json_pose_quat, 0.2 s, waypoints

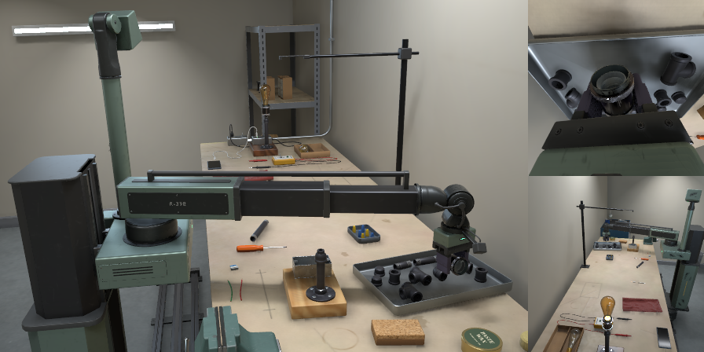R 841 -180 82, 0 0 -100, -95 -31 0, 46. Base. Camera 238 -1284 705, 10 95 -30, 99 -11 -3
{"arm": {"position": [0.841, -0.180, 0.082], "rotation": [0.000, -0.810, 0.586, 0.000], "gripper": 0.046}, "base": [0.000, 0.000, 0.000]}

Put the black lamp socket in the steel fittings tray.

{"arm": {"position": [0.842, -0.180, 0.069], "gripper": 0.036}}
